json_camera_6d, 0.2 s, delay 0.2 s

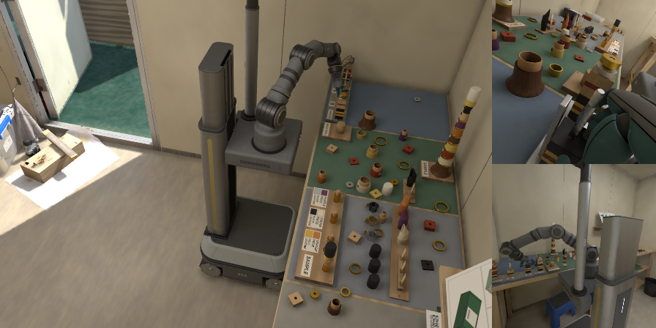R 452 -313 2113, 37 73 58, -25 67 -70, 29, tips 12 11 91, 13 67 92, 6 37 59. Base. Camera 1318, 1 -71 -70
{"arm": {"position": [0.452, -0.313, 2.113], "rotation": [0.897, -0.113, -0.428, -0.248, 0.673, -0.697], "gripper": 0.029, "thumb": [0.012, 0.011, 0.091], "index": [0.013, 0.067, 0.092], "middle": [0.006, 0.037, 0.059]}, "base": [0.000, 0.000, 0.000]}

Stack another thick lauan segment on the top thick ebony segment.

{"arm": {"position": [0.451, -0.363, 2.041], "rotation": [0.888, -0.102, -0.448, -0.273, 0.667, -0.693], "gripper": 0.030, "thumb": [0.013, 0.011, 0.091], "index": [0.013, 0.068, 0.092], "middle": [0.006, 0.037, 0.062]}, "base": [0.000, 0.000, 0.000]}
